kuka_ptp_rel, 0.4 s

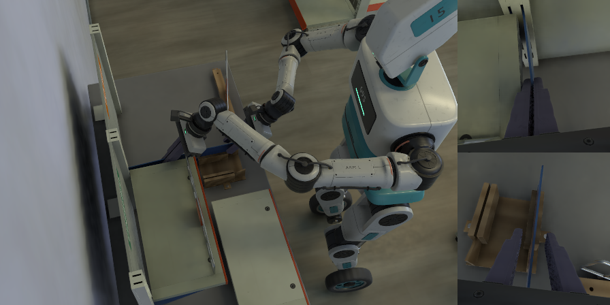R joints 43 33 -68 118 -164 83 64, 506 -89 875, 65 10 -75, 15 -99 0, 34. L joints 89 0 -87 50 -124 75 63, 716 36 1008, 57 11 -82, 18 -98 0, 2. Torso joints 391. Base. Camera 637 831 2341, -7 -52 -85, -99 10 2

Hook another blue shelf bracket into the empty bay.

R: GRIP(0.0)
L: PTP_REL {A1 0.01, A2 0.05, A3 0.00, A4 0.09, A5 0.00, A6 0.02, A7 0.03}
L: GRIP(8.5)
